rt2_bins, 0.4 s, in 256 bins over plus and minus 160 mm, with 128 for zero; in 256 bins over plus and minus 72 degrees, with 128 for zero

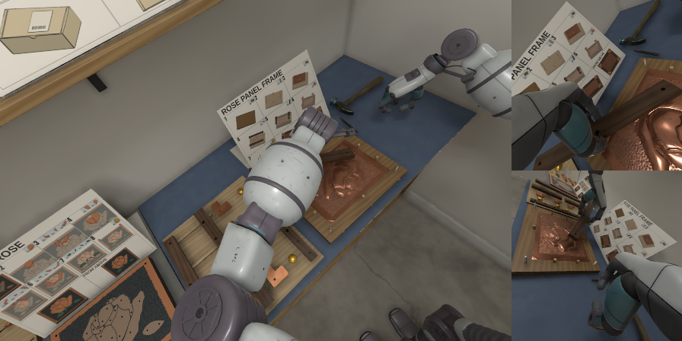R 682 -346 905, 0 0 -100, 53 85 0, 11, tips 24 36 133, 26 81 135, 8 54 93. L 710 48 914, -13 17 -98, -93 31 18, 34, tips 21 -27 153, 30 -81 154, 5 -82 154. Base. Camera 341 328 1607, 52 -16 -84, -52 -84 -16

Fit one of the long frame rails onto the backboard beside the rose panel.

0 128 128 128 128 128 128 231 128 128 128 128 128 128 128 128 128 145 77 113 112 114 168 213 128 128 128 128 128 128 128 128 128 128 128 128
